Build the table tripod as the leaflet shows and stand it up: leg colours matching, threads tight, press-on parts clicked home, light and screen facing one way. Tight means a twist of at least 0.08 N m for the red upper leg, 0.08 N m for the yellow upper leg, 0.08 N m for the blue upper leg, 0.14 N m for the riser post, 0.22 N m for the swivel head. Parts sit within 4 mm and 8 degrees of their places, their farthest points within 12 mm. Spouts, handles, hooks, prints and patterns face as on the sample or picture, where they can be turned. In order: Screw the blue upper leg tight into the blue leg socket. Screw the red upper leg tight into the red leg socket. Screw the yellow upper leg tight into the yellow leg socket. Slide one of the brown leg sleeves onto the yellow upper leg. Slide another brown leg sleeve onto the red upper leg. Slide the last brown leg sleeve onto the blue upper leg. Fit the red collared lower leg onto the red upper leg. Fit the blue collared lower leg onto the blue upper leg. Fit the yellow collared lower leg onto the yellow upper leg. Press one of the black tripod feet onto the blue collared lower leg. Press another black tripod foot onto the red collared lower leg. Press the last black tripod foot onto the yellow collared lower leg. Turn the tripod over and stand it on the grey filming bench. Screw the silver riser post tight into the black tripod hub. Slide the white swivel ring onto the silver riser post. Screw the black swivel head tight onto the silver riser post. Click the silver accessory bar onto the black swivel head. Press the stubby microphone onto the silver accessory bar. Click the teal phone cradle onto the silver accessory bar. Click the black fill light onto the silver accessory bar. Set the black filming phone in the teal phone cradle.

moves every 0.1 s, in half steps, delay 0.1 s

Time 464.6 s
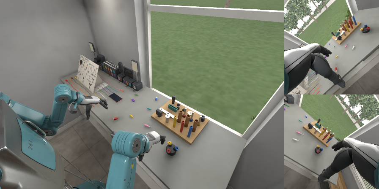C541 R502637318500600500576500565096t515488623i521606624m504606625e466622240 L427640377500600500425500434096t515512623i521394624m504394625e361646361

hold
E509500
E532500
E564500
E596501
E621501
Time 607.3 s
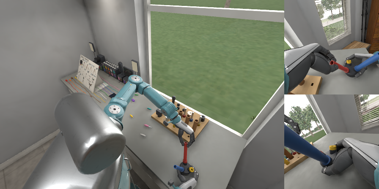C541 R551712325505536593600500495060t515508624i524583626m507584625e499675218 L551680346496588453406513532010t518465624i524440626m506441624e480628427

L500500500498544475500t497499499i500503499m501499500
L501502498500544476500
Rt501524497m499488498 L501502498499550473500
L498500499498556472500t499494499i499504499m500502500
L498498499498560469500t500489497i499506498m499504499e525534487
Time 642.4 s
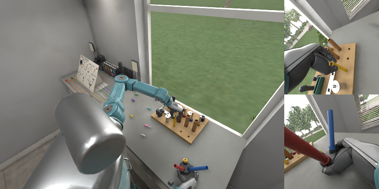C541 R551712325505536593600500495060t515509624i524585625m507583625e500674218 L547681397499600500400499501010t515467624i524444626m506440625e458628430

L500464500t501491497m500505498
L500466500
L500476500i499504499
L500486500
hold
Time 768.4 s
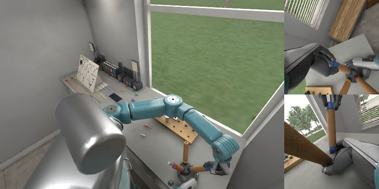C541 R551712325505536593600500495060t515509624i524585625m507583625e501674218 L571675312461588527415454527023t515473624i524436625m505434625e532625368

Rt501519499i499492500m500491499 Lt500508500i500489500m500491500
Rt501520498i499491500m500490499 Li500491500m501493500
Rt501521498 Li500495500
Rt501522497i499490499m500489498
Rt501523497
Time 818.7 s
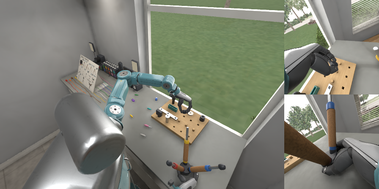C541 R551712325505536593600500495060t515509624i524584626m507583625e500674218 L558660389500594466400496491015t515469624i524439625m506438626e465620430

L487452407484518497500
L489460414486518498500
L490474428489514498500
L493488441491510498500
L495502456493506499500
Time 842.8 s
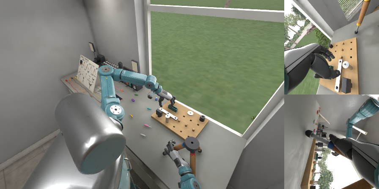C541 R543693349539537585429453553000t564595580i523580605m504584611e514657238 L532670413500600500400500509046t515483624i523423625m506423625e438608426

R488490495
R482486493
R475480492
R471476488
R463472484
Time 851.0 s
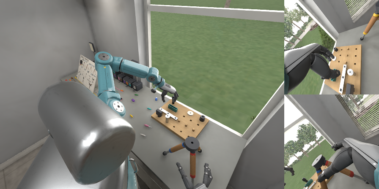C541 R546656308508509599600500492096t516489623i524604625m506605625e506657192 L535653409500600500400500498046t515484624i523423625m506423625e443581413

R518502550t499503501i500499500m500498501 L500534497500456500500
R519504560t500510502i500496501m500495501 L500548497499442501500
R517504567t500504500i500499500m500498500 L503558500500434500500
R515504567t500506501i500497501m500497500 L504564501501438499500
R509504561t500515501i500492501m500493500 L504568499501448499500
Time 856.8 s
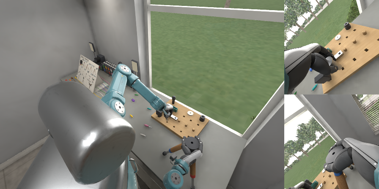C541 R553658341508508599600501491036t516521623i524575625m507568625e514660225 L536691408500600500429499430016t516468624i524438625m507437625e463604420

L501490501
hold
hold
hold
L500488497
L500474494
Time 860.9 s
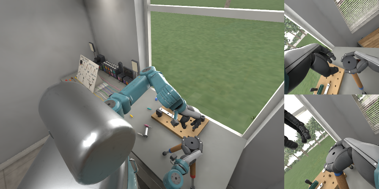C541 R553658341508508599600502492035t515521623i524575624m506568624e514660225 L546630343501600502401501489032t515476624i526429626m505429626e502602408

L438480552506582503500i499499500
L438496552507586504500
Rt499521496 L440518550507586507500t500499501i499501500m500501500
Rt499520496i499488499 L440536550507588507500
L441552552508588509500
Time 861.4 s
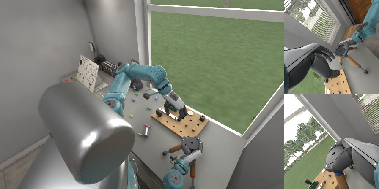C541 R553658341508508599600502491034t515522623i524574624m507568624e514660225 L530627356501600508420496560042t515482624i524425626m506425626e467602419

Rt499519496i499489499m499491496 L443562550508588509500
Rt499518497 L447568546508588511500
Ri499488499 L449572542508588511500
L454576539508588511500
L457580536508586514500
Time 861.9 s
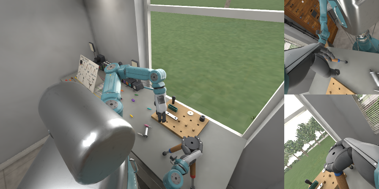C541 R553658341508508599600502491035t515521623i524575625m506568624e514660225 L514644369501599514490486599040t515481625i524426626m506426626e453601419

L463586531510586516500
L467590526508586517500
L470590526508586517500
L470590526508586517500
L470592524508586517500
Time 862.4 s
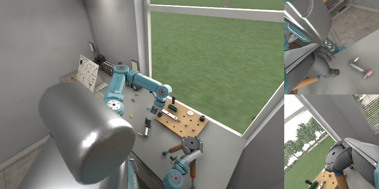C541 R553658341508508599600502491036t515521623i524575625m506568624e514660225 L505665377500598519559484579040t515481625i524426626m506426626e464605420

L470592524508584517500
L471588522508578514500e554536487
L476582521508570514500e548534487
L481568518506556511500
L484558515504542510500
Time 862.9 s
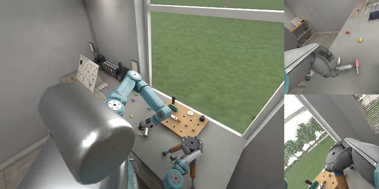C541 R553658341508508599600502491036t515521623i524575625m506568624e514660225 L497691384503597526600495508040t515481625i524426626m506426626e479615417

L490540513503526506500
L496526507501514501500
L497512503
hold
L500500500500500500500
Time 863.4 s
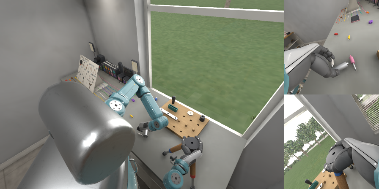C541 R553658341508508599600502491036t515521623i524575625m506568624e514660225 L494701387504596527599500485040t515481625i524426626m506426626e482620415

hold
hold
Rt499520496i499487498 L500506503
L500512506
L500524508
L501532510
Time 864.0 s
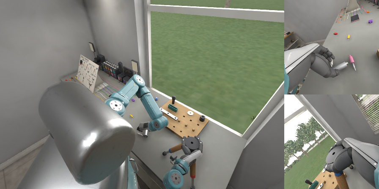C541 R553658341508508599600502491035t515521623i524574624m506568624e514660225 L494703388504596527599500485040t515481625i524426626m506426626e482621415

L503534511
Rt500521496m500490496 L501530510t500497500i500504500m500504500
L501522507500502500500t500494500i500506500m500506500
L500512503i500506500m500506500
Lt500495500i500506500m500506500
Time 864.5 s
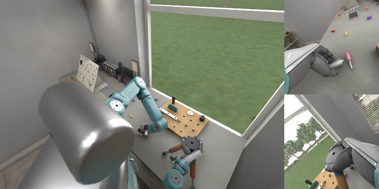C541 R553658341508508599600502491035t516521623i524574624m507568624e514660225 L495711390504596527599500484032t515477625i524430626m506430626e484623414

L500500500t500495500i500506500m500506500
Lt500495500i500506500m500506500
Lt500495500i500506500m500506500
Lt500498499i500502499m500502499
Lt500491497i499504498m500504497
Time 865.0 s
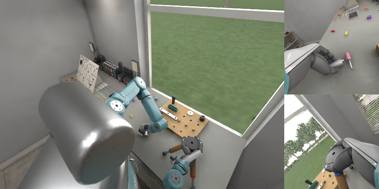C541 R553658341508508599600502492035t516521623i524574624m507568624e514660225 L495711390504596527599500484020t515473625i524437626m506437626e484624414

Lt501483494i499507497m500507496
Lt502478493i498510497m500509496
L500498500t502480494
L499492499
L499482496
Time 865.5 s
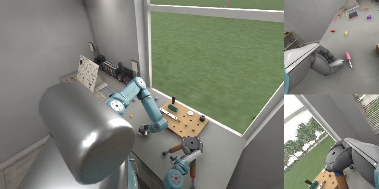C541 R553658341508508599600502492035t516521623i524574624m507568624e514660225 L495711390504596527599500484018t515471624i523438625m507438625e484624414

L499474493
L500468492
L500466489
L500472492
L499482496
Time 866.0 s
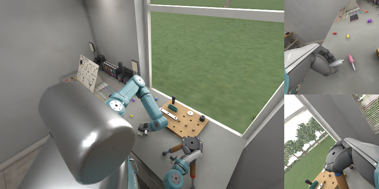C541 R553658341508508599600502492035t516521623i524574624m507568624e514660225 L494703388504596527599500484018t515471624i523438625m507438625e482621415

L500492497
hold
hold
hold
L504498501503492497500
L508496503504482493500
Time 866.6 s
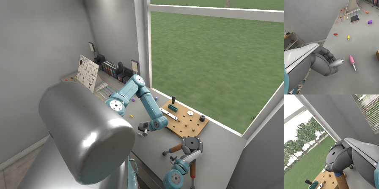C541 R553658341508508599600502492035t516521623i524574624m507568624e514660225 L494702387504596527599500484018t515471624i523438625m507438625e482620415

L514496506507470487500
L518496507510458485500
L524492510513444479500
L531490512516432473500
L535490513517426469500
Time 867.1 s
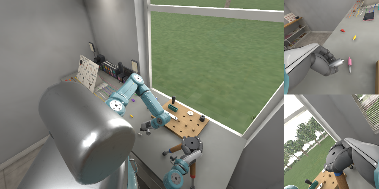C541 R553658341508508599600502492035t516521623i524574624m507568624e514660225 L498700389506593537598488516018t515471624i523438625m507438625e480618416

L537490515517426466500
L537490515517426463500
L535490513519428459500
L534490515520430455500
L534492515520434452500
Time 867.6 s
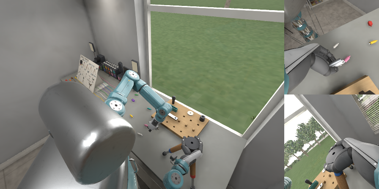C541 R553658341508508599600502492035t516521623i524574624m507568624e514660225 L507697394503585553563457565018t515471624i523438625m507438625e474613418

L537492515522436448500
L537490515522436445500
L535490513522436445500
L535492513521438447500
L538492513521440444500
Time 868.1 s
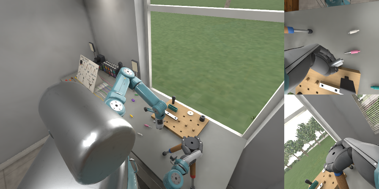C541 R553658341508508599600502492035t516521623i524574624m507568624e514660225 L518694399501569572483429568018t515471624i523438625m507438625e467609419

L537492515522442439500
L537492515525446437500
L537492515525450434500
L537492515526454432500e548542487
L537494515528458434500
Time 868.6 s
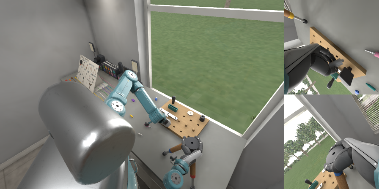C541 R553658341508508599600502492035t516521623i524574624m507568624e514660225 L527691403494554584420448528018t515471624i523438625m507438625e472615418

L535498513525464440500t503481494i499510497
L525508512520468449500
L518516507518476461500
L513522504513484473500
L508526503506492486500
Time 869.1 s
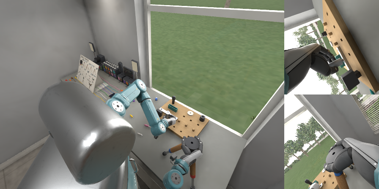C541 R553658341508508599600502491035t516521623i524574624m507568624e514660225 L535691407490540591401490494018t516471624i524438625m507438625e485629412

L504526501503496494500
L501522501
L499516501
hold
hold
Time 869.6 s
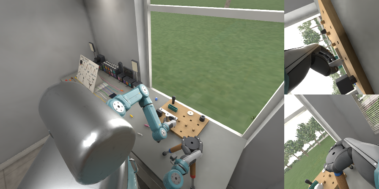C541 R553658341508508599600502492035t516521623i524574624m507568624e514660225 L536698407488537592401500487018t516471624i524438625m507438625e488634409

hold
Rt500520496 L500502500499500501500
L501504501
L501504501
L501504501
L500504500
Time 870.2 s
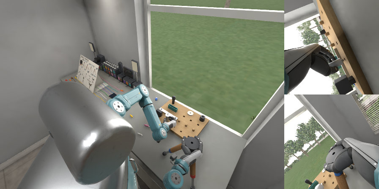C541 R553658341508508599600502492035t516521623i524574624m507568624e514660225 L536699407488537592401500487018t516471624i524438625m507438625e488634409

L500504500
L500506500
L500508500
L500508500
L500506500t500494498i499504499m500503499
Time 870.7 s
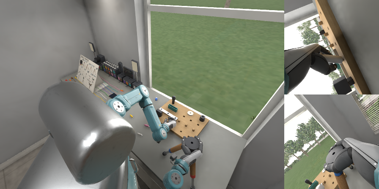C541 R553658341508508599600502492035t516521623i524574624m507568624e514660225 L536700407488537592401500487000t517457620i523445623m506445622e488635408

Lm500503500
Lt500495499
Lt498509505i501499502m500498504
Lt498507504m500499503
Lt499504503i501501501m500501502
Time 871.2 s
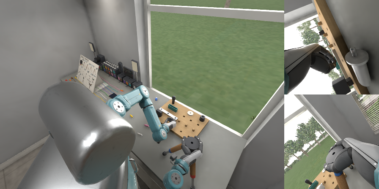C541 R553658341508508599600502492035t516521623i524574624m507568624e514660225 L536701407488537592401500487000t517456621i523445624m506447623e488636408

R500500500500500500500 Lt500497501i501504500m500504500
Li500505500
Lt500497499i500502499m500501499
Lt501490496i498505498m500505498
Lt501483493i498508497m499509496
